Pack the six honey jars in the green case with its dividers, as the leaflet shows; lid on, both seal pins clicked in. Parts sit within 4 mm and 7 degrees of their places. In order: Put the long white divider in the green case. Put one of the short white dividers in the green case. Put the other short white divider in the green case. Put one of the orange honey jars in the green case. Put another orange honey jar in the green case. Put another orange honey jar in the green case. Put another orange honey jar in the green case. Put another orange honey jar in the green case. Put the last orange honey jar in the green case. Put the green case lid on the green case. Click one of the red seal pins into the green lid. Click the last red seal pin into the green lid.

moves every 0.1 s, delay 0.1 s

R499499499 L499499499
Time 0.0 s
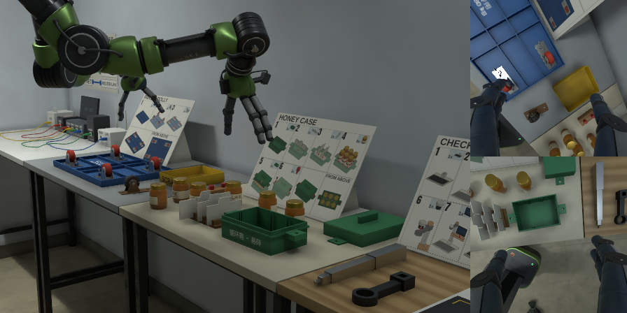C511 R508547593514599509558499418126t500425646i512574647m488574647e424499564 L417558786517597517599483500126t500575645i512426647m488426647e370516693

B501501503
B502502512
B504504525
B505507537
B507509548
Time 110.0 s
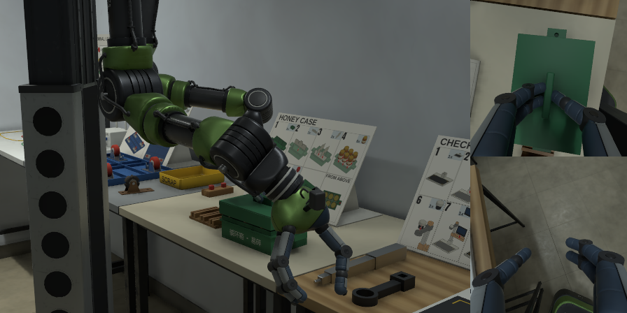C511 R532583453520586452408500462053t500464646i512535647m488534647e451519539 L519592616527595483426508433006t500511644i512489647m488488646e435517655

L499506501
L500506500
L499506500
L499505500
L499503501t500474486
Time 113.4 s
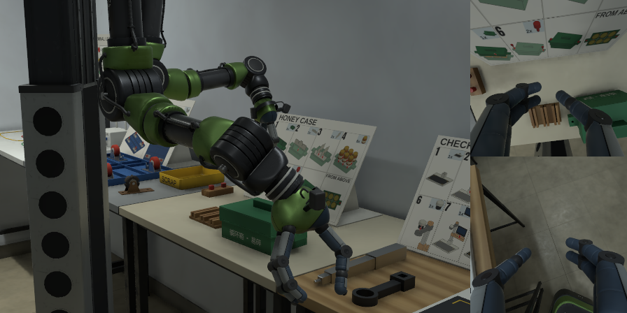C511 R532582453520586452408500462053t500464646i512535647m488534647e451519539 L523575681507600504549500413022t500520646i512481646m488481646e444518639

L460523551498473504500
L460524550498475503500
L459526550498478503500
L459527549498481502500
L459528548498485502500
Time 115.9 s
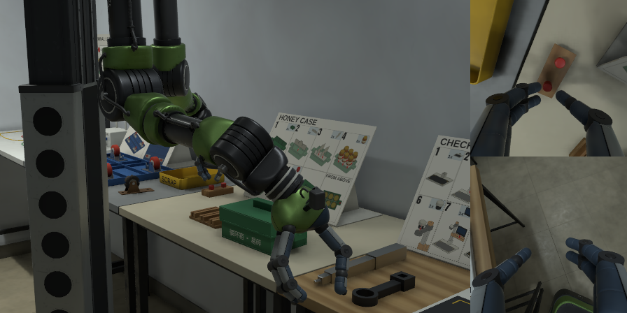C511 R532582453520586452408500462053t500464646i512535647m488534647e451519539 L482605730500600500585500447022t500520646i512481646m488481646e457519659

L500519500
L499518500
L499513499
L499506500
hold
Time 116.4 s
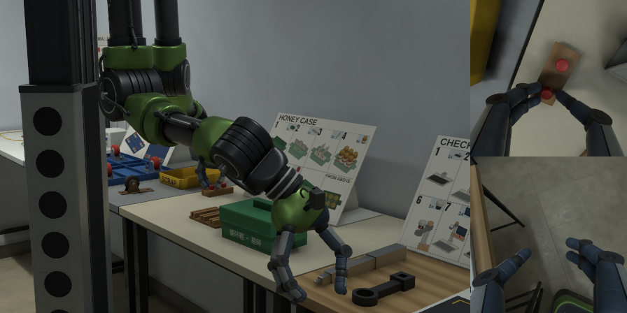C511 R532582453520586452408500462053t500464646i512535647m488534647e451519539 L482611730500600500585500447022t500520646i512481646m488481646e457519662

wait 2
Lt500495500i500504500m500504500
hold
Lt500495500m500504500
Lt500495500i500504500m500504500
Lt500495500i500504500m500504500
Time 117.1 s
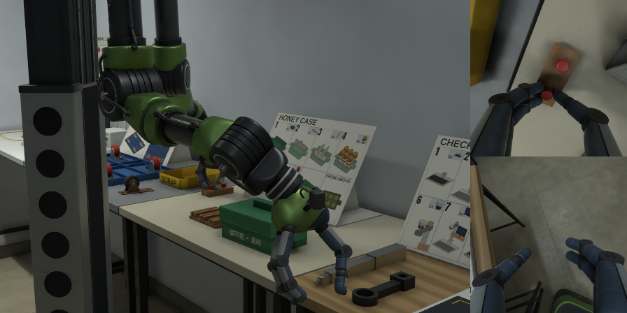C511 R532582453520586452408500462053t500464646i512535647m488534647e451519539 L482611730500600500585500447013t500515646i512484646m488485646e457519662

Lt500495500i500504500m500505500
Lt500498499i500501500m500501500
Lt500488494i500508497m500509496
Lt500477487i500517492m500517492
Lt500471482i500524488m500523488
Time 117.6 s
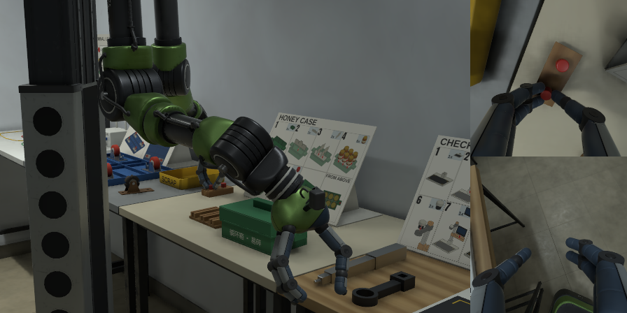C511 R532582453520586452408500462053t500464646i512535647m488534647e451519539 L482611730500600500585500447007t500510644i512486646m488487646e457519662

L499497500
L499492500t500474485m500523489
L499488500t500475485
L499485500
L500484497500501500500
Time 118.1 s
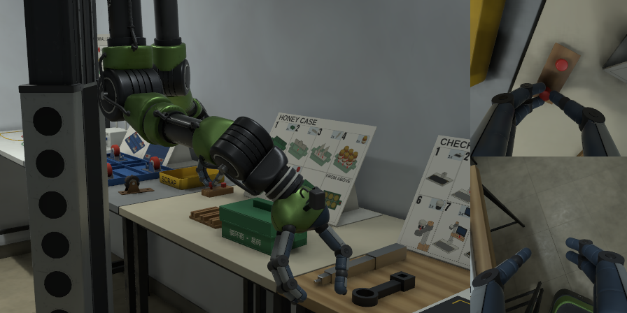C511 R532582453520586452408500462053t500464646i512535647m488534647e451519539 L482608730500600500585500447005t500509643i512487646m488487646e457519660

L501484494499503500500
L505485484500507500500
L510487472500512501500
L515489457500518501500
L519490445500524502500t500476486i500524488m500523488
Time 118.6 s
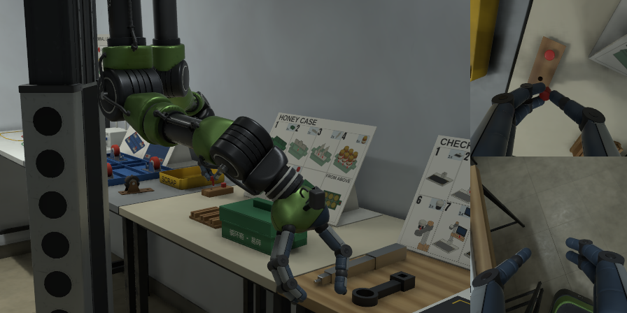C511 R532582453520586452408500462053t500464646i512535647m488534647e451519539 L485602722499600500578501437005t500509643i512487646m488487646e456519652

L521491438501529502500
L522492435501533502500
L521493435500536501500
L519494437500537501500
L518495438501537501500
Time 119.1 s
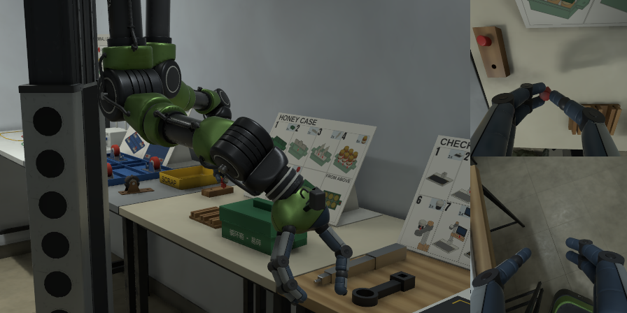C511 R532583453520586452408500462053t500464646i512535647m488534647e451519539 L495599695497600503541504409005t500509643i512487646m488488646e449518638

L516495439501537500500
L514495439501537499500
L512495439501537499500
L510495438502537498500
L507495438502537498500
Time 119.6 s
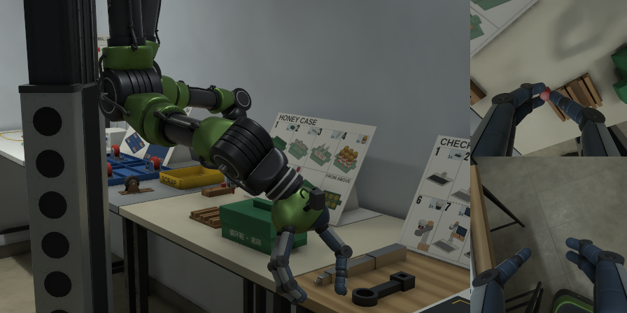C511 R532583453520586452408500462053t500464646i512535647m488534647e451519539 L501597672498600507494507400005t500509643i512487646m488488646e438517635

L504496449501531498500
L502497468500520498500
L501499486499509499500
hold
Lt500476487m500524488
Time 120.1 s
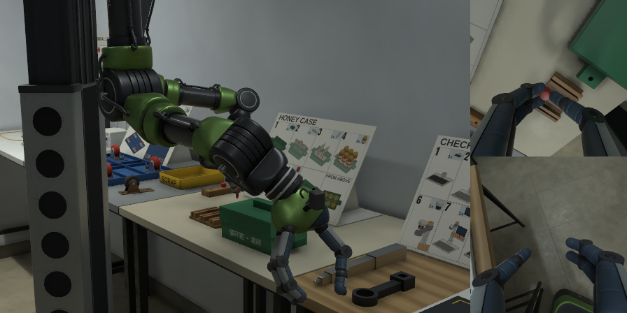C511 R532582453520586452408500462053t500464646i512535647m488534647e451519539 L503595657503600509462510408005t500509643i512487646m488488646e429515641

hold
hold
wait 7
Lt500477487i500524487
hold
hold
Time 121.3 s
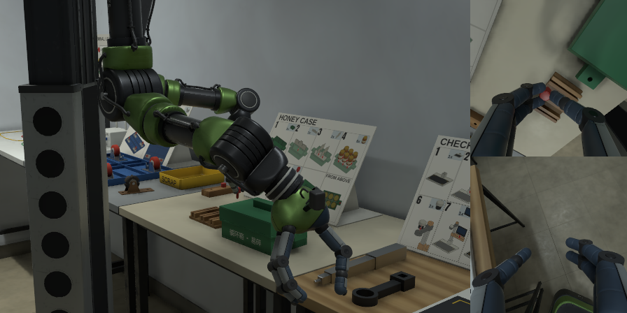C511 R532582453520586452408500462053t500464646i512535647m488534647e451519539 L503596656503600509462509408005t500509644i512487646m488488646e429515641

hold
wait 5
L503499495500504499500
L507499490500509499500
L510499486500514498500
L510500483500516498500
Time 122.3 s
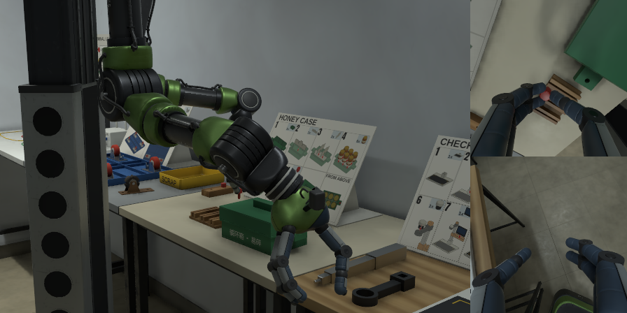C511 R532582453520586452408500462053t500464646i512535647m488534647e451519539 L505595654505600509454510412005t500509644i512487646m488488646e430515643

L507500480499516498500
L503501477499515499500
L496501476499513499500
L490501477499510499500
L485502478499508499500t500477488i500524487m500524487
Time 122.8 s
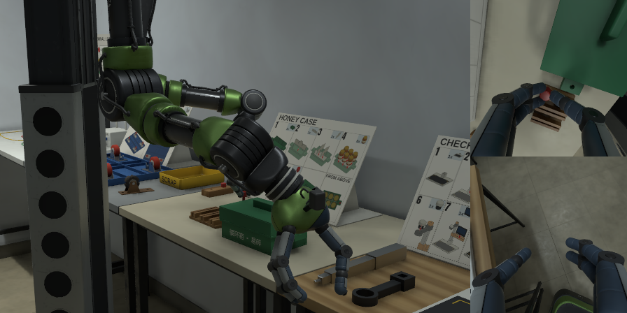C511 R532583453520586452408500462053t500464646i512535647m488534647e451519539 L506596645508599507437510423005t500509644i512487646m488488646e429516648

L483502479499506499500
L484504482500505499500
L486505485500504500500
L491504491
hold
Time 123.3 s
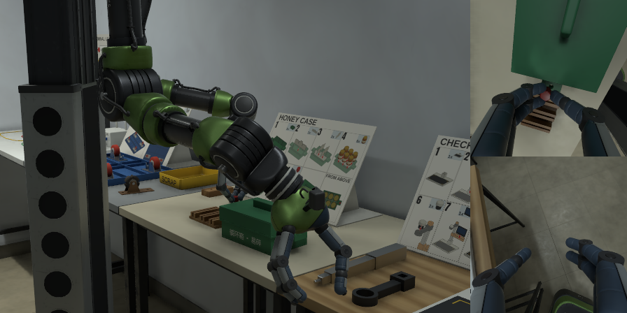C511 R532582453520586452408500462053t500464646i512535647m488534647e451519539 L500597637509599506432511427005t500510644i512488645m488488645e425514653

hold
hold
L499500500
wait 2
L500501500
L500502500499500500500
L501504500
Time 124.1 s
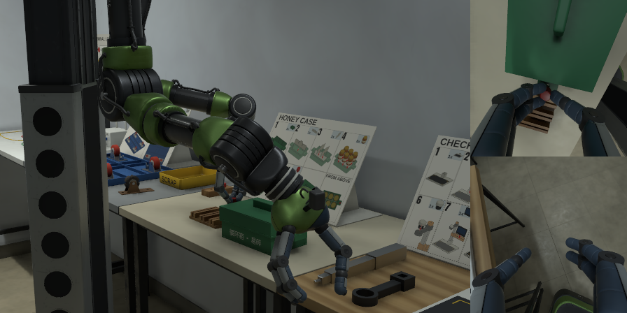C511 R532582453520586452408500462053t500464646i512535647m488534647e451519539 L500598637509599506432510428005t500510644i512488645m488488645e425514653

L500505501
L500506501499500500500
L499507501
L499507500
L500507500
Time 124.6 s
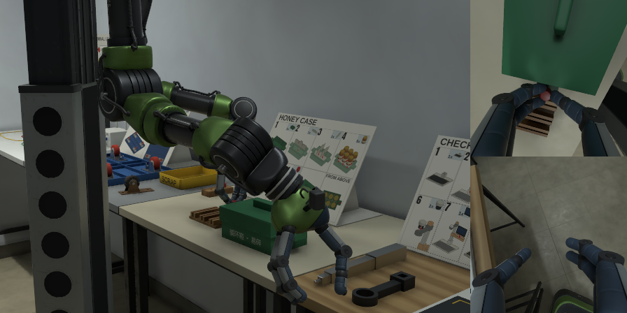C511 R532582453520586452408500462053t500464646i512535647m488534647e451519539 L500600637509600505432509427005t500510644i512488645m488489645e426514652

L500508500
L500508500
L500508500
L500510500
L500511500
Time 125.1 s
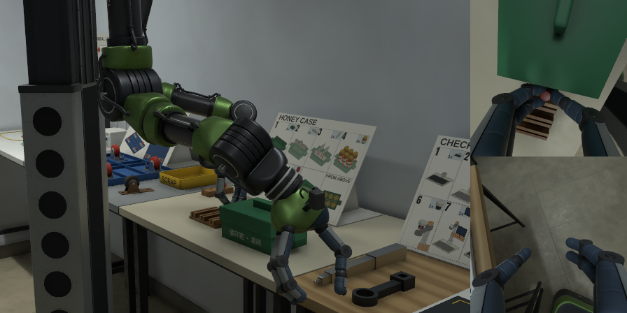C511 R532582453520586452408500462053t500464646i512535647m488534647e451519539 L500602637509599505432510427005t500510644i512488645m488489645e427515652

L500512500t500473483i500521490m500521490
L500512500
L500514501
L500500501t500476486
hold
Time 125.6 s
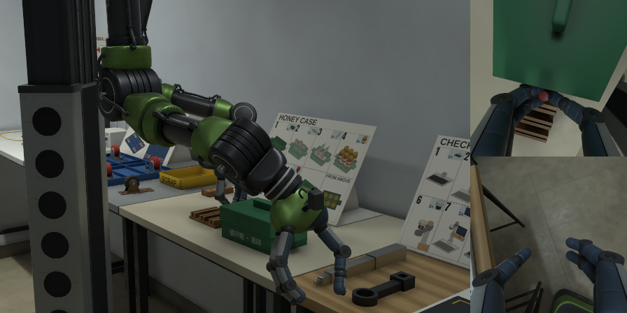C511 R532583453520586452408500462053t500464646i512535647m488534647e451519539 L500603637509599505432510427004t500507642i512486645m488487645e427515652

hold
hold
hold
hold
Lt500479488i500519492m500520492
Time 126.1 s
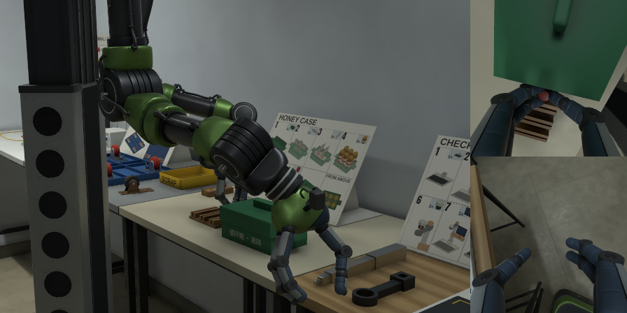C511 R532582453520586452408500462053t500464646i512535647m488534647e451520539 L500603637509600505432509427004t500508643i512486645m488487645e427515652

Lt500491496i500508497m500509497
Lt500501500i500499500m500499500
Lt500502500i500498500m500498500
Lt500503500i500498500m500497500
Li500498500
Lm500498500
Lt500502501i500499500m500498500
Lt500503501
L499496500
L499490500
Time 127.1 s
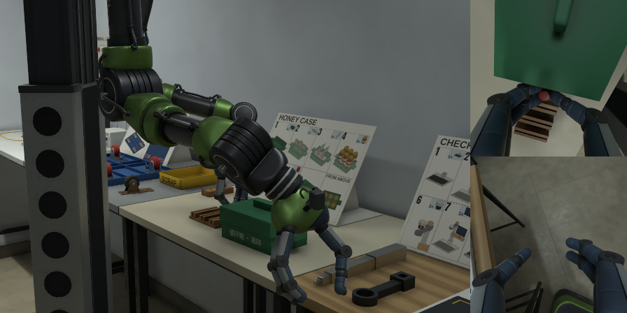C511 R532582453520586452408500462053t500464646i512535647m488534647e451519539 L500603637509600505432509427013t500512643i512482646m488482646e427515652

L501484500i500501500
L505480499t500500499
L515477500500499500500t500503501m500501500
L527476501500497500500t500504501i500499500m500500501
L537478509500491500500t500504502
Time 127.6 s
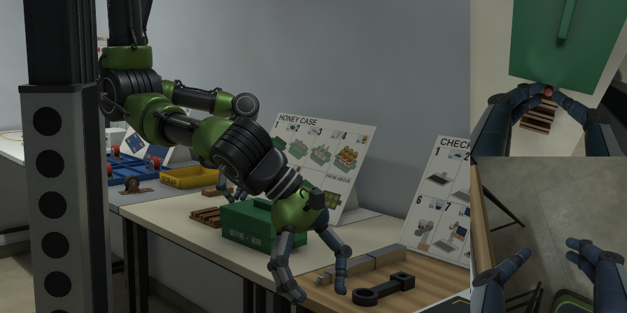C511 R532582453520586452408500462053t500464646i512535647m488534647e451519539 L502596637508600505432509427015t500514643i512483646m488482646e426515652

L541483519500485500500t500503501
L535491535499478501500t500503501m500499500
L527498549499473501500
L516503560499470501500
L506506566499468502500
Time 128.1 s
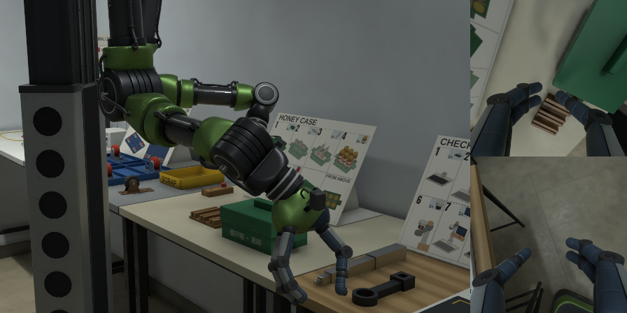C511 R532583453520586452408500462053t500464646i512535647m488534647e451519539 L517591648506600505454508411021t500519645i512482646m488481646e437518648

L498508568499467502500
L492509569499467502500
L487509568500467501500
L484510567500467501500
L481509566499467501500
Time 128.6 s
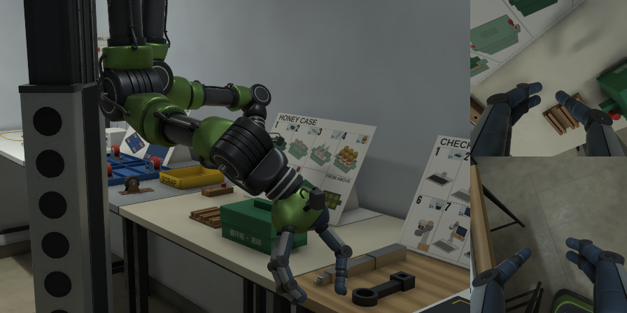C511 R532582453520586452408500462053t500464646i512535647m488534647e451519539 L515595679501600504504504400021t500519645i512482646m488481646e447519643

L480509566499468500500
L477509566499469500500
L476509566499470500500
L475509565499471500500
L474509564500473500500
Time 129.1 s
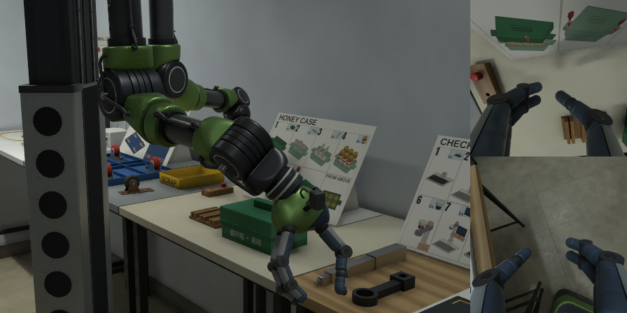C511 R532582453520586452408500462053t500464646i512535647m488534647e451519539 L506599707500600501547501412021t500519645i512482646m488481646e456519650

L472509563500475500500
L472508563500478500500
L473507558500482500500
L475506551500486500500
L481507537500491500500
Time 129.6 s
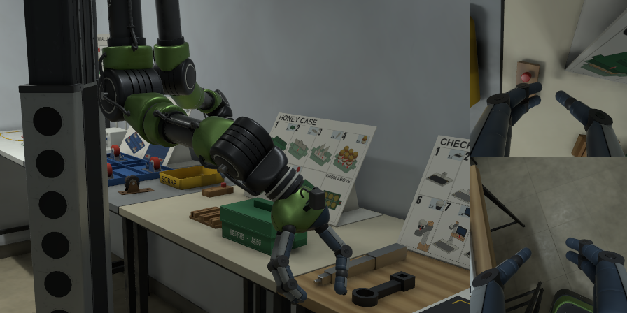C511 R532582453520586452408500462053t500464646i512535647m488534647e451519539 L495602732500600500571500430021t500519645i512482646m488481646e460518666

L487507523
L493506511
hold
hold
hold
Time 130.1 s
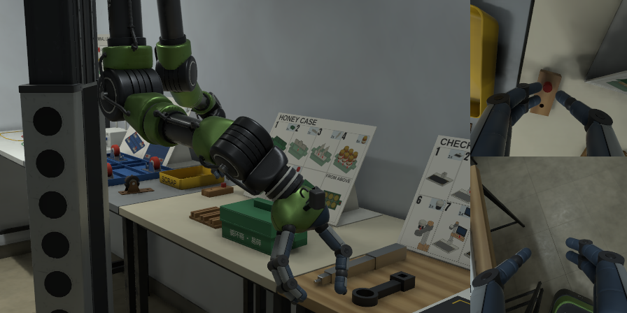C511 R532582453520586452408500462053t500464646i512535647m488534647e451519539 L492605738500600500574500433021t500519645i512482646m488481646e461517671

L500506499
L499513499500500501500
R499500500 L499518499
L499517499
L500512500
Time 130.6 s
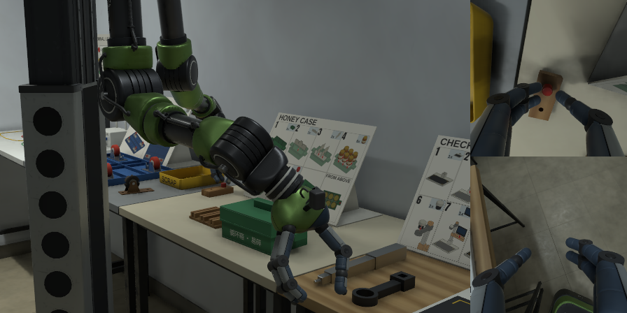C511 R532582453520586452408500462053t500464646i512535647m488534647e451519539 L492610737499600500574500433021t500519645i512482646m488481646e461516674

hold
L499502499
hold
hold
hold
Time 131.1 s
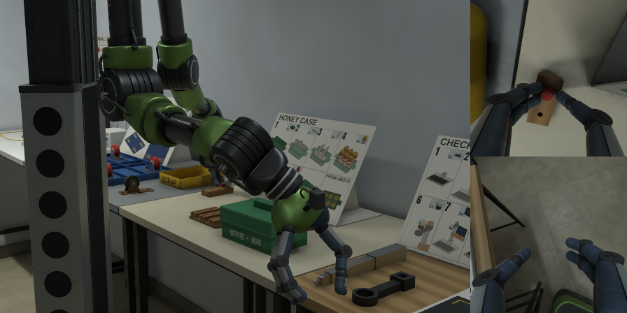C511 R532582453520586452408500462053t500464646i512535647m488534647e451519539 L492611737499600500574501433021t500519645i512482646m488481646e462516674

Lt500497500i500503500m500504500
Li500504500m500505500
Lt500496500
Lt500496500i500504500m500505500
Li500504500m500505500
Lt500496500i500504500m500505500
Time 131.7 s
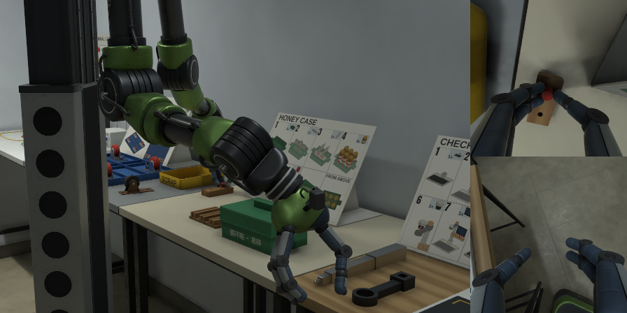C511 R532582453520586452408500462053t500464646i512535647m488534647e451519539 L492611737499600500574500433011t500515645i512486646m488487647e462516674

Lt500501500i500499500m500501500
Lt500489495i500507497m500508496
Lt500478489i500516493m500517492
Lt500471483i500523489m500523488
L499498500m500523488
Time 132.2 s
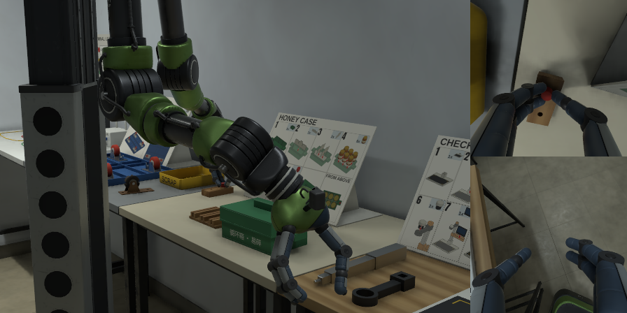C511 R532582453520586452408500462053t500464646i512535647m488534647e451519539 L492611737499600500574500433005t500511643i512488646m488489646e462516674

L499494500t500475486
L499489500t500476487i500523489
L499486500t500477487
L500485499
L500485497
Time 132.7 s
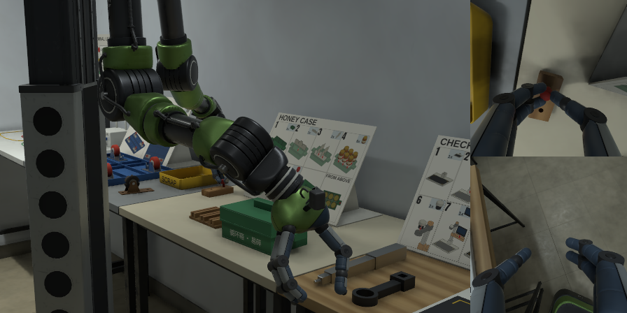C511 R532582453520586452408500462053t500464646i512535647m488534647e451519539 L492607737499600500574501433004t500510643i512488646m488490646e461517672

L501485492
L504485480
L508486467
L512486453
L515486443500502500500
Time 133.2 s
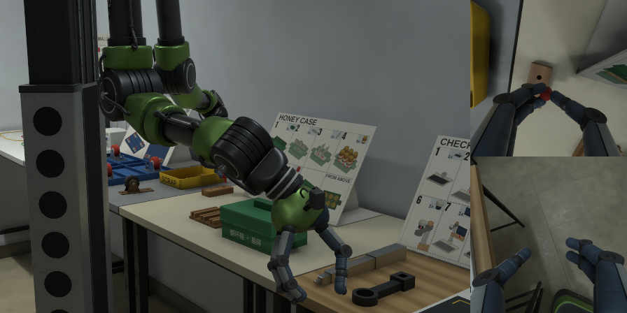C511 R532582453520586452408500462053t500464646i512535647m488534647e451519539 L495601728499600500574501433004t500510643i512488646m488490646e459519661

L517487438500506500500
L518487436500511500500
L519488436500517500500
L519488436501521500500
L519489436501524500500
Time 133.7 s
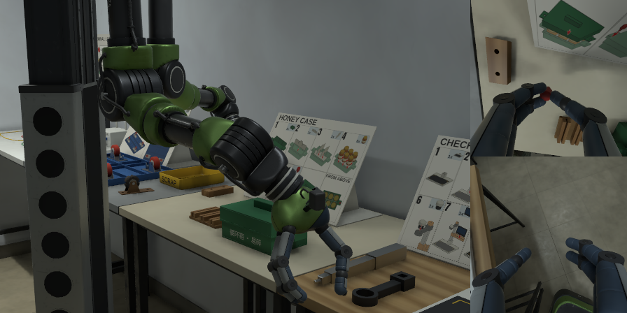C511 R532583453520586452408500462053t500464646i512535647m488534647e451519539 L503596702498600502562502421004t500510643i512488646m488490646e451519642

L519489436501526500500i500524488
L520489436500529500500
L520489436500531500500
L520489436501532500500
L520490436501533500500
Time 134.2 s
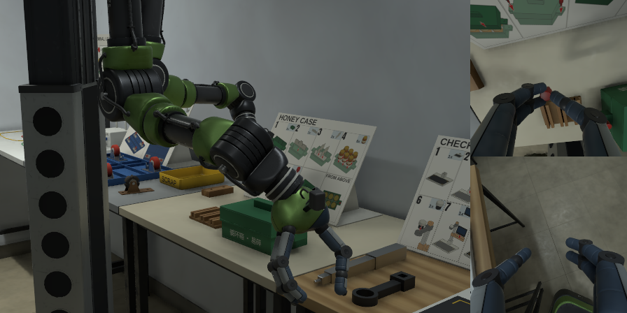C511 R532583453520586452408500462053t500464646i512535647m488534647e451519539 L512591675498600505525505403004t500510643i512488646m488490646e441518639

L520490436501534499500
L521490436501534499500
L521491436501534499500
L521492436502534499500t500478488i500524487m500523488
L521493436502534499500
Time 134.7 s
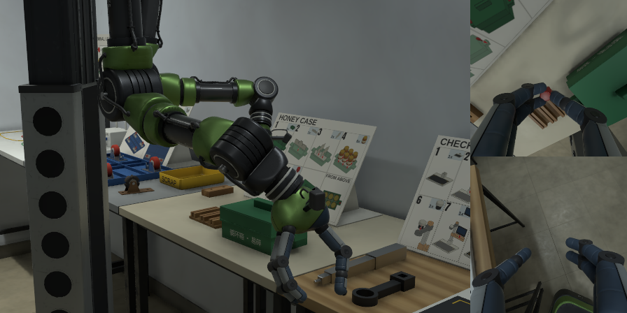C511 R532583453520586452408500462053t500464646i512535647m488534647e451519539 L521587648502600508476509403004t500510643i512488646m488490646e440518648

L520494435501533499500
L520495435501531499500
L520496435501530499500
L520499434501528499500
L519501434500526499500
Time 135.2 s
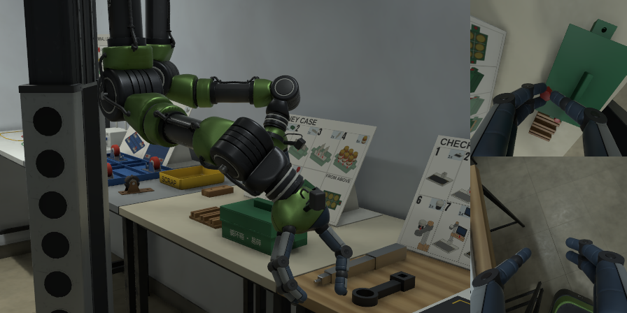C511 R532583453520586452408500462053t500464646i512535647m488534647e451519539 L530586621508599510437513423004t500510643i512489646m488490646e454519651

L517505434500522499500
L516510437500517499500
L513517444500511500500
L510523453
L506525469
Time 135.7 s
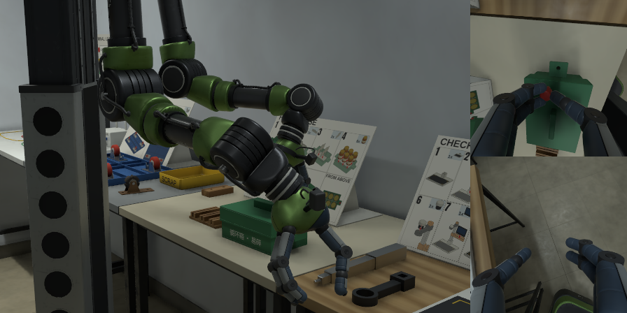C511 R532583453520586452408500462053t500464646i512535647m488534647e451519539 L536591596510599509421514440004t500510643i512489646m488490646e470518643

L503524484
L500516494
hold
hold
L500500501
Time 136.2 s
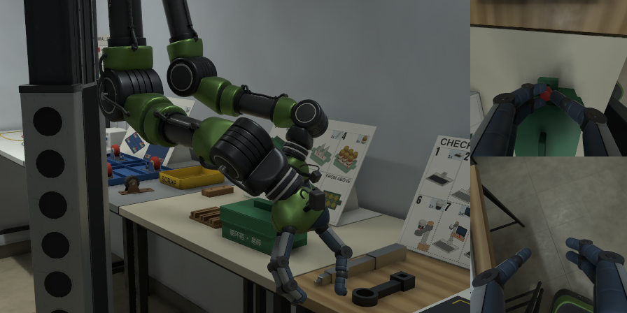C511 R532583453520586452408500462053t500464646i512535647m488534647e451519539 L537598592510599509421513440004t500510643i512489646m488490646e474517640

Lt500479489i500524487
hold
hold
hold
hold
hold
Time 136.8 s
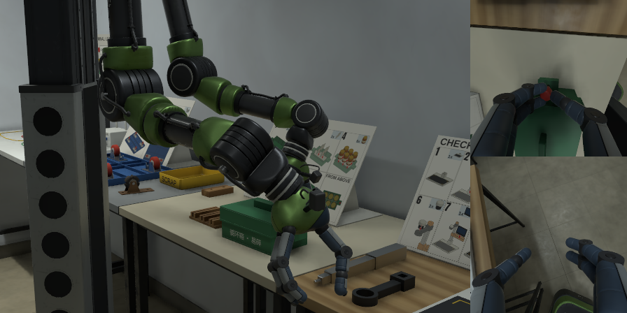C511 R532583453520586452408500462053t500464646i512535647m488534647e451519539 L537598592510599509421513440004t500510643i512489646m488490646e474517640

L499499502
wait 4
L499500501499500501500
L499501502
L500503502499500501500
L499505502
